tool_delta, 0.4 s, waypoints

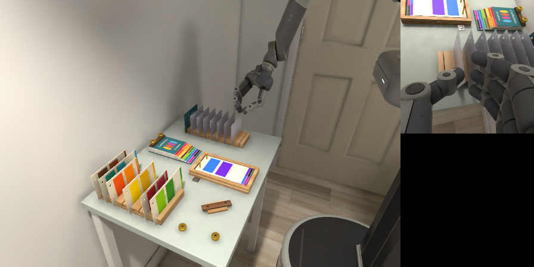R 172 471 956, -53 68 -50, -78 -16 60, 7, tips 0 -16 176, 30 14 178, 0 15 178, -30 14 178. Base. Camera 599, 0 53 85, 100 1 0

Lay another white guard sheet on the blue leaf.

R485497513500499499499t500500500i500499500m500500500r500500500 B500500500
